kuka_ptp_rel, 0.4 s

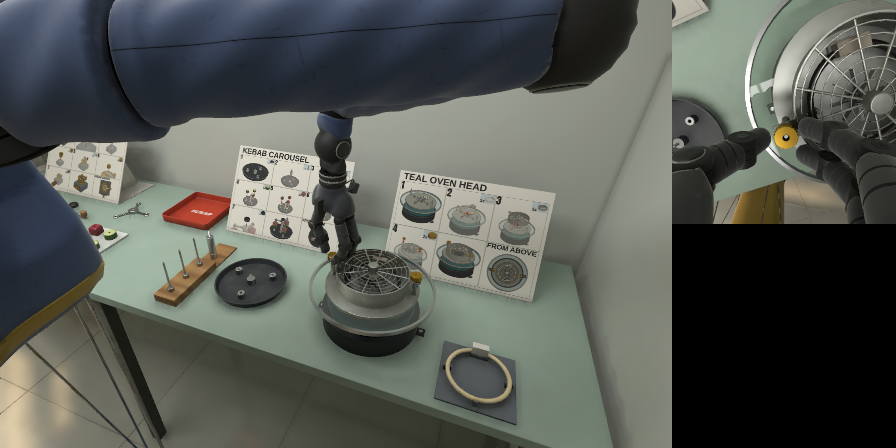R joints 107 68 -126 128 -70 -7 -99, 535 -416 191, -1 1 -100, -40 -92 0, 26, tips 0 -25 177, 15 24 178, -15 24 178. Torso joints 903. Base. Camera -155 -699 725, 79 31 -53, 37 -93 0

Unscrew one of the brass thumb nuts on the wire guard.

PTP_REL {A1 -0.24, A2 0.16, A3 0.88, A4 0.11, A5 -0.76, A6 0.10, A7 41.65}
GRIP(26.8)
SET_torso({t1 -3.5})
